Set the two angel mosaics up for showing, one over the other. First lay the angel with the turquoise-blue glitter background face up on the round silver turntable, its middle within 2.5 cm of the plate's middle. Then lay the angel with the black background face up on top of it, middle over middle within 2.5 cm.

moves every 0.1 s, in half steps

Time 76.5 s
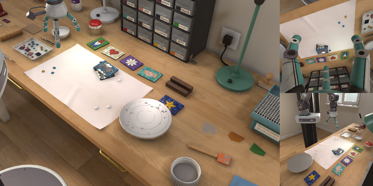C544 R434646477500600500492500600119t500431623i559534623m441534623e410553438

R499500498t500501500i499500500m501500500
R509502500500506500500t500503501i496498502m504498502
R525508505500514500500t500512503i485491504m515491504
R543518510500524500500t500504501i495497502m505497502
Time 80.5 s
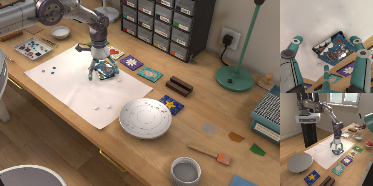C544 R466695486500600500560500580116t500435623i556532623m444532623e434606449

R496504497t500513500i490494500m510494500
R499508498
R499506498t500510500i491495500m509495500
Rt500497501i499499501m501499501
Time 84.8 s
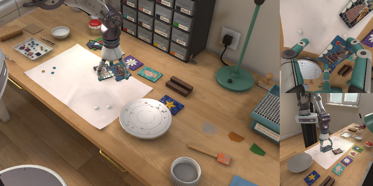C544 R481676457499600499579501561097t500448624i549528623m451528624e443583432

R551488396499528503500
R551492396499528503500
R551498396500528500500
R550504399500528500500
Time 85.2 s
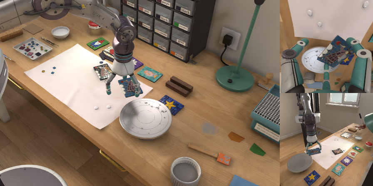C544 R493674436498600499590503544097t500448624i549528623m451528624e450584419

R547510405500526500500
R543514416500524500500
R533518432500518500500
R525522447500514500500
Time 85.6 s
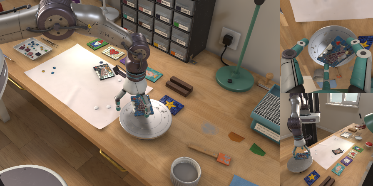C544 R501677420497600499596503529097t500448624i549528623m451528624e454591408

R516522465500508500500
R508520480500504500500
R503514492
R501506497
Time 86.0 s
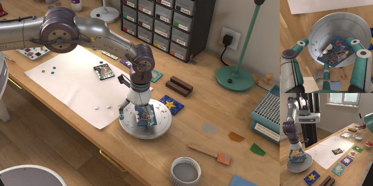C544 R504682414496600499597504524097t500448624i549528623m451528624e456597405

hold
R497500499
hold
hold
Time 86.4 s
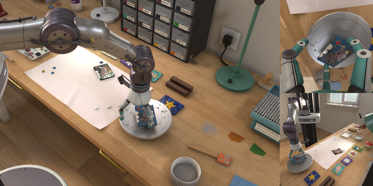C544 R504682414496600499597504524097t500448624i549528623m451528624e456598406

R499498498
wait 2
R497500499
R499504503
R498506505
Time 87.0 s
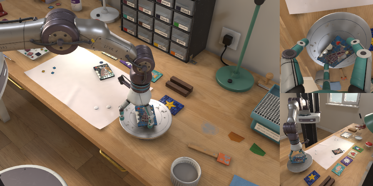C544 R505683414496600499597504524097t500448624i549528623m451528624e456598406

R499506507500498500500
R499506507
R499508503
R497508499
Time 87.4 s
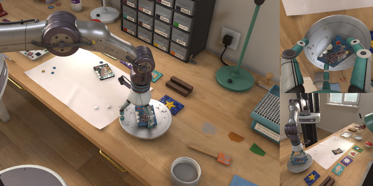C544 R505685416496600499597504525097t500448624i549528623m451528624e456601407

R499508498
R499508498
R496498497
R496498497
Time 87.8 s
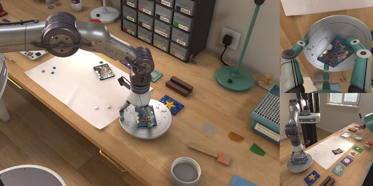C544 R504685416496600499597504525097t500448624i549528623m451529623e456601407

hold
hold
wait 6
R499496498t500498500i494497501m506496501
R497490499t500492500i501501501m499500501
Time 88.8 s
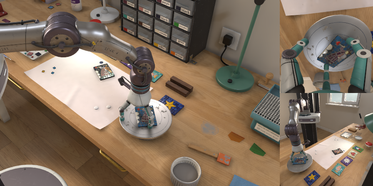C544 R505685416496600499597504525097t500448624i549528623m450529623e456601407

R496480502500498500500t500487499i507504500m493504500
R488468512500494500500t500488499i508505500m492505500
R478458529500492500500i507504499
R465460551500488500500
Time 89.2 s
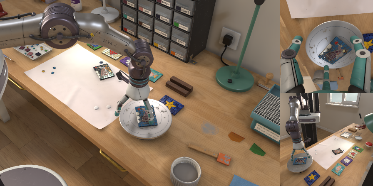C544 R503679419496600499596504528119t500434623i557533623m442533623e455594409

R453466568500484500500i501500500
R444476581500480500500
R443484587500480500500
R443492588500480500500
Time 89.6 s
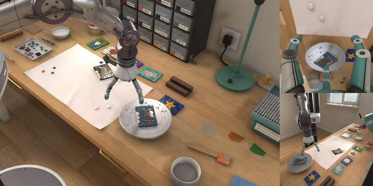C544 R492674435497600499591503540119t500433623i558534623m442534623e450584419

R443498588500480500500
R442504589500480500500
R442508589502480499500
R443512588502480499500
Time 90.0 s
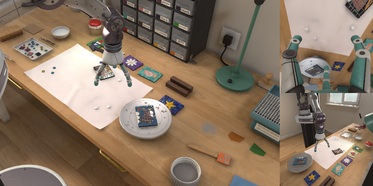C544 R480675454498600498585503553119t500433623i558534623m442534623e443582431

R443514587502482499500
R444520586502482499500
R445528583502482499500
R452536575502486499500
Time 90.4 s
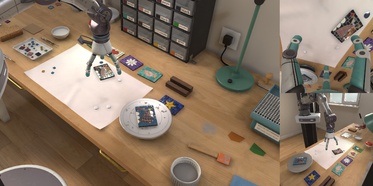C544 R469679473499600498577502564119t500433623i558534623m442534623e436586442

R460540563502488499500
R471544546
R480544528
R490536512
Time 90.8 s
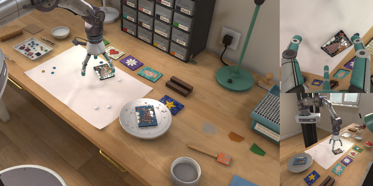C544 R462689483499600498573502568119t500433623i558534623m442534623e433596449

R496526504
R498514501
R499508498
hold
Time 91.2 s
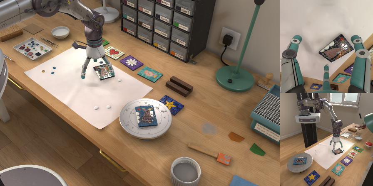C544 R462693484499600499573502568119t500433623i558534623m442534623e433599450

R499500498500502500500
R499498498
hold
hold
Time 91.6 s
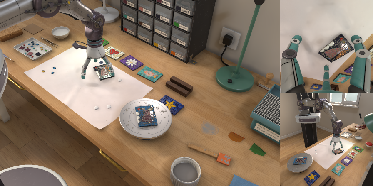C544 R462693484499600499574502567119t500433623i558534623m442534623e433600450

R498502496
R498506496
R498510496
R498510496
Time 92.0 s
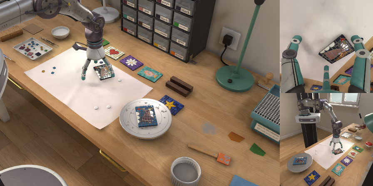C544 R462694484499600499574502567119t500433623i558534623m442534623e433601450

R499510498
R499508498
R499508498
R499510498
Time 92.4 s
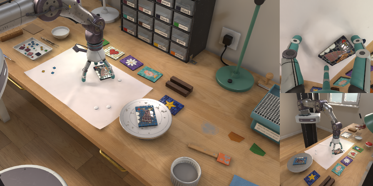C544 R462697484499600499574502567119t500433623i558534623m442534623e433603450

R499510498
R499510498
R499508498
R499498498
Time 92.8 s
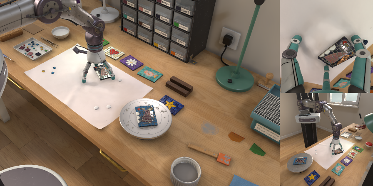C544 R462698484499600499574501567119t500433623i559534623m442534623e433604450

hold
hold
hold
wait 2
Rt500505500i495497500m505497500
